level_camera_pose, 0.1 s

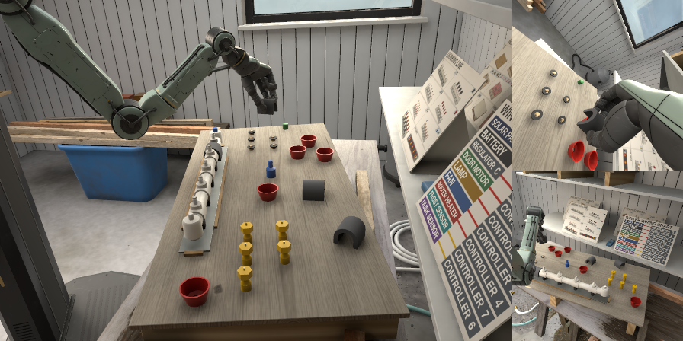R 10 373 1252, 37 91 -17, 45 -1 90, 34, tips 19 29 148, 30 83 149, 8 82 150, -14 52 67. Base. Camera 1264, -3 44 90, 100 7 0
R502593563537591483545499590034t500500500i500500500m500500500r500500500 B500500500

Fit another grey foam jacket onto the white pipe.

R497594557533591477559500581020t500510498i500495499m500495498
